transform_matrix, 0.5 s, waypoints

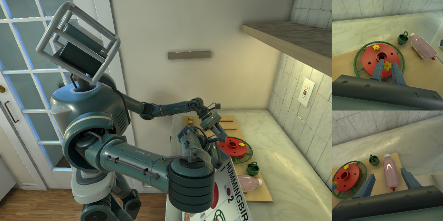R 487 -267 135, 69 -26 -68, -37 -93 -1, 72. L 591 -68 96, 40 -67 -63, -86 -52 0, 24. Base. Camera 134 -697 687, 23 83 -50, 95 -30 -6
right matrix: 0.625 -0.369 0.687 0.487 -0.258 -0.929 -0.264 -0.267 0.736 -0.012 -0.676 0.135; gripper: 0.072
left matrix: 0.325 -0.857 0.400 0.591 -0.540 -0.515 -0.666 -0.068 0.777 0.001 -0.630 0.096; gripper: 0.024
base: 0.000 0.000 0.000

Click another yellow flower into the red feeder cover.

right matrix: 0.626 -0.369 0.687 0.487 -0.258 -0.929 -0.264 -0.267 0.736 -0.012 -0.677 0.134
left matrix: 0.269 -0.901 0.339 0.615 -0.563 -0.433 -0.704 -0.136 0.781 -0.001 -0.624 0.084; gripper: 0.013
